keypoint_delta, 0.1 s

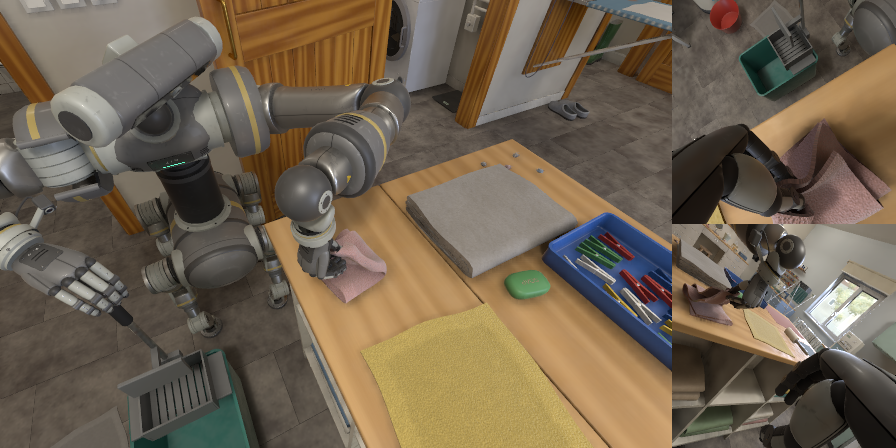R -345 441 256, 33 94 -11, 89 -35 -30, 30, tips 13 18 104, 17 61 106, 3 60 105, -11 61 103, -23 63 92. L -5 480 358, 56 70 44, 55 -72 44, 3, tips 13 -26 106, 17 -41 105, 4 -41 105, -11 -38 102, -23 -40 92. Camera 563, 0 74 67, 100 0 0

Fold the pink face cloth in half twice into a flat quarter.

R501500500503499498495502501t500501500i500500500m500500500r500500500l500500500 L493498509501505490505499495t502475492i500508497m500505497r500500500l500500500
